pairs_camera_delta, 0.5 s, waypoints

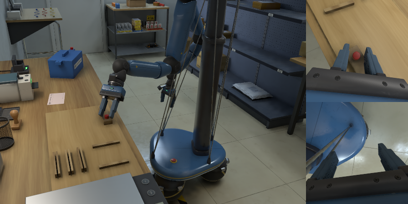R 104 8 2073, -12 90 42, -65 -39 65, 94. L -193 50 1154, -23 92 -32, -95 -15 26, 36. Base. Camera 1465, 2 -89 -45

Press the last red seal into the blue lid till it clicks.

R: position x=+0 y=+0 z=+0 | L: position x=+0 y=+0 z=+0 rotation rx=+0.0 ry=+0.0 rz=+0.1 grip=-36 | base forward=+0 left=+0 turn_left=+0.0
